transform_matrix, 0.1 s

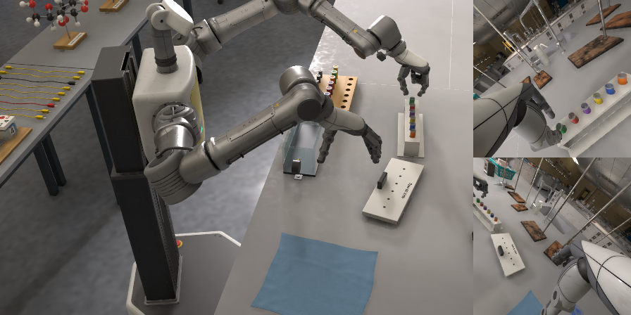R 521 -499 303, 0 0 -100, 100 0 0, 104, tips 9 -10 133, 25 112 135, 7 113 135, -11 113 131. L 824 47 106, 0 0 -100, -96 30 0, 14, tips 15 -29 134, 16 -72 135, 7 -47 73, -11 -44 66. Base. Camera 331 -1611 1184, -5 79 -61, 100 -1 -9
right matrix: -0.001 1.000 -0.003 0.521 1.000 0.001 0.000 -0.499 0.000 -0.003 -1.000 0.303; gripper: 0.104; thumb: 0.009 -0.010 0.133; index: 0.025 0.112 0.135; middle: 0.007 0.113 0.135; ring: -0.011 0.113 0.131
left matrix: -0.296 -0.955 0.000 0.824 -0.955 0.296 -0.004 0.047 0.004 -0.001 -1.000 0.106; gripper: 0.014; thumb: 0.015 -0.029 0.134; index: 0.016 -0.072 0.135; middle: 0.007 -0.047 0.073; ring: -0.011 -0.044 0.066
base: 0.000 0.000 0.000

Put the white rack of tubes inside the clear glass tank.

right matrix: 0.000 1.000 -0.002 0.521 1.000 0.000 0.000 -0.499 0.000 -0.002 -1.000 0.303
left matrix: -0.295 -0.955 -0.001 0.824 -0.955 0.295 -0.003 0.047 0.003 0.000 -1.000 0.138; gripper: 0.015; thumb: 0.015 -0.028 0.134; middle: 0.006 -0.048 0.077; ring: -0.011 -0.044 0.070
